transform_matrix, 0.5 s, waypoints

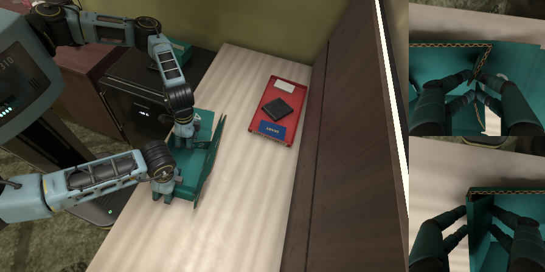R 554 -15 899, 0 1 -100, -13 99 1, 31, tips 19 -21 130, 19 26 129, -19 28 130, -19 -20 129. L 546 162 903, 12 -5 -99, -10 99 -6, 0, tips 19 -1 127, 19 -15 129, -19 -8 127, -19 6 125. Base. Camera 711 -171 1534, -17 51 -84, 93 37 4
right matrix: -0.991 -0.132 -0.005 0.554 -0.132 0.991 0.013 -0.015 0.003 0.014 -1.000 0.899; gripper: 0.031; thumb: 0.019 -0.021 0.130; index: 0.019 0.026 0.129; middle: -0.019 0.028 0.130; ring: -0.019 -0.020 0.129
left matrix: -0.987 -0.104 0.120 0.546 -0.110 0.993 -0.047 0.162 -0.114 -0.059 -0.992 0.903; gripper: 0.000; thumb: 0.019 -0.001 0.127; index: 0.019 -0.015 0.129; middle: -0.019 -0.008 0.127; ring: -0.019 0.006 0.125
base: 0.000 0.000 0.000

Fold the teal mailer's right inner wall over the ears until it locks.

right matrix: -0.991 -0.133 -0.005 0.556 -0.133 0.991 0.012 -0.018 0.004 0.013 -1.000 0.897; gripper: 0.030; index: 0.019 0.024 0.130; middle: -0.019 0.026 0.130; ring: -0.019 -0.019 0.129
left matrix: -0.987 -0.104 0.119 0.548 -0.111 0.993 -0.047 0.162 -0.113 -0.060 -0.992 0.901; thumb: 0.022 -0.011 0.121; index: 0.019 0.003 0.121; middle: -0.019 0.005 0.120; ring: -0.019 -0.006 0.120
base: 0.000 0.000 -0.001
